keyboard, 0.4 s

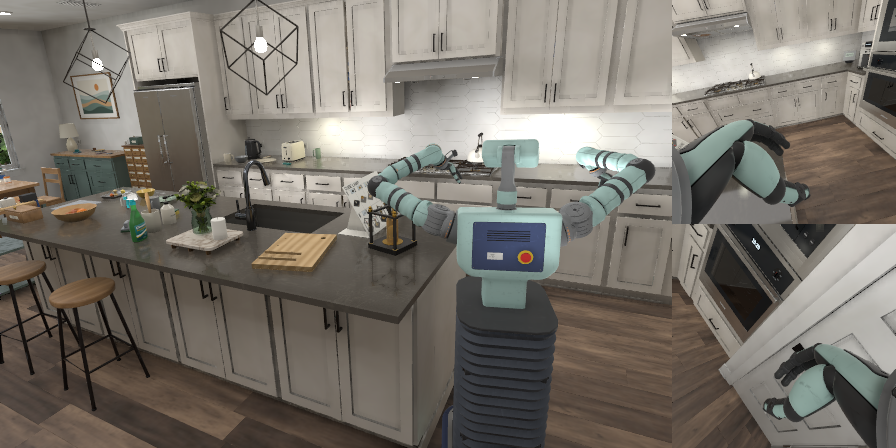R 1126 534 1788, 0 100 0, 96 0 -29, 26, tips 13 19 105, 20 59 106, 6 58 105. L 529 454 1923, 55 82 -16, -27 0 -96, 50, tips 13 -8 104, 20 -71 105, 6 -71 105. Base. Camera 786, -2 31 95, 100 6 0

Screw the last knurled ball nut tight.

esc
